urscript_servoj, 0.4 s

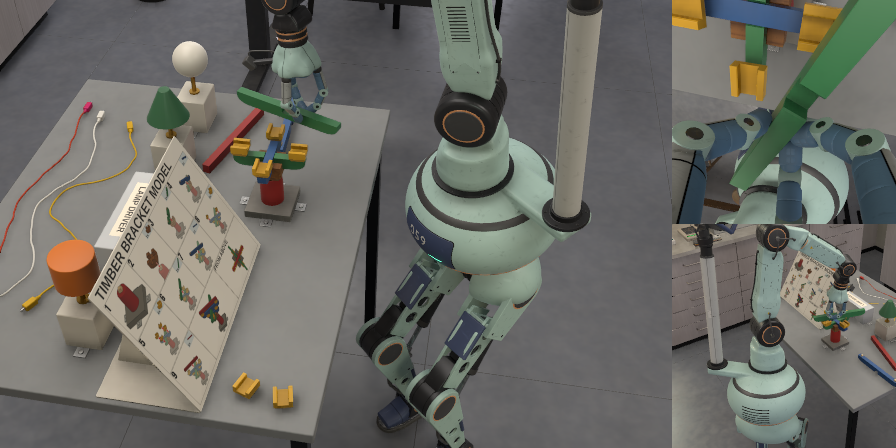R joints 55 -2 123 14 62 93, 194 -237 216, -1 17 -99, -91 -40 -6, 12, tips 0 -18 147, 6 10 143, -7 10 143. Torso joints 249. Base. Camera 955 967 1225, -42 -60 -68, -82 58 -1
servoj([0.9596, -0.0274, 2.1541, 0.2466, 1.0829, 1.6239])
rq_move(233)
set_thumb([0.000, -0.018, 0.147])
set_index([0.006, 0.010, 0.143])
set_middle([-0.007, 0.010, 0.143])
set_torso([0.249])
set_base([0.000, 0.000, 0.0000])

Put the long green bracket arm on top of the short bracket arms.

servoj([0.8280, 0.0584, 2.0367, 0.2288, 1.1460, 1.4480])
rq_move(255)
set_thumb([0.000, 0.002, 0.137])
set_index([-0.005, -0.004, 0.134])
set_middle([0.005, -0.004, 0.133])
